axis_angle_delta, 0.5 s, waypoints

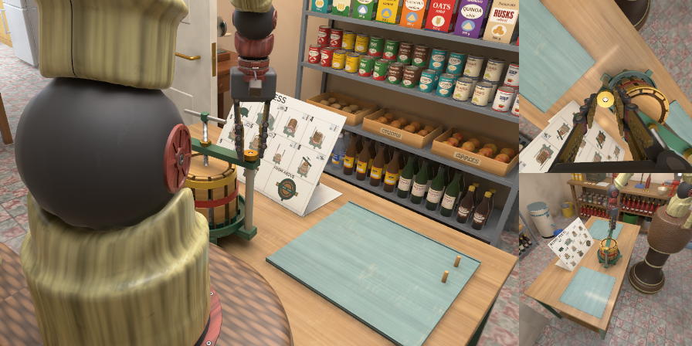R 544 234 268, 0 -1 -100, -68 74 0, 31. Base. Camera -144 -268 678, 72 50 -48, 59 -81 4

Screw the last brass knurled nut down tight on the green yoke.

position: 0.0 0.1 -0.1; rotation: 0.00 0.00 -1.00 65.0; gripper: 2.2
